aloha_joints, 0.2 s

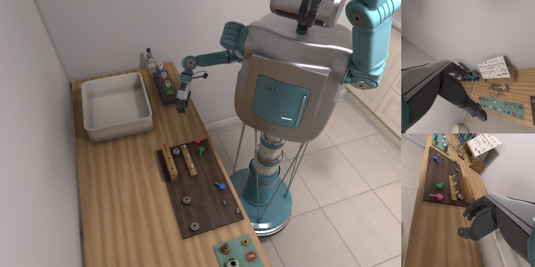R joints -48 -1 58 125 75 -67 -59, 110 -441 128, 6 0 -100, 99 13 6, 31, tips 15 24 124, 24 69 125, 6 70 126. L joints 153 -9 -60 18 66 -110 26, 415 60 867, 19 0 -98, -98 0 -19, 96, tips 15 12 123, 21 -106 124, 4 -106 125. Torso joints 435. Base. Camera 1007 134 1133, -59 -31 -75, -47 88 0
[2.666, -0.158, -1.043, 0.317, 1.159, -1.922, 0.458, 1.00, 0.015, 0.012, 0.123, 0.021, -0.106, 0.124, 0.004, -0.106, 0.125, -0.841, -0.016, 1.014, 2.180, 1.301, -1.173, -1.037, 0.32, 0.015, 0.024, 0.124, 0.024, 0.069, 0.125, 0.006, 0.070, 0.126, 0.435, 0.000, 0.000, 0.000]

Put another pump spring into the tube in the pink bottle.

[2.651, -0.139, -1.040, 0.365, 1.162, -1.932, 0.482, 1.00, 0.015, 0.012, 0.123, 0.021, -0.106, 0.124, 0.004, -0.106, 0.125, -0.778, 0.005, 0.864, 2.245, 1.193, -1.216, -1.027, 0.32, 0.015, 0.023, 0.124, 0.024, 0.069, 0.125, 0.006, 0.070, 0.125, 0.436, 0.000, 0.000, 0.000]
